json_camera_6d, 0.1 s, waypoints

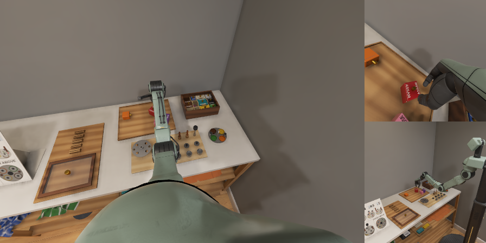R -183 -118 972, 0 63 78, -26 -75 60, 14, tips 19 33 148, 20 80 150, 8 52 89, -13 48 79. Base. Head -19 52. Camera 786, 0 -62 -78
{"arm": {"position": [-0.183, -0.118, 0.972], "rotation": [-0.964, 0.207, -0.164, -0.264, -0.752, 0.604], "gripper": 0.014, "thumb": [0.019, 0.033, 0.148], "index": [0.020, 0.080, 0.150], "middle": [0.008, 0.052, 0.089], "ring": [-0.013, 0.048, 0.079]}, "base": [0.000, 0.000, 0.000], "head": [-0.333, 0.899]}

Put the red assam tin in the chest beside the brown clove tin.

{"arm": {"position": [-0.193, -0.112, 0.980], "rotation": [-0.967, 0.199, -0.159, -0.255, -0.755, 0.604], "gripper": 0.009, "thumb": [0.019, 0.037, 0.148], "index": [0.020, 0.074, 0.150], "middle": [0.007, 0.052, 0.088], "ring": [-0.013, 0.048, 0.079]}, "base": [0.000, 0.000, -0.001], "head": [-0.329, 0.899]}
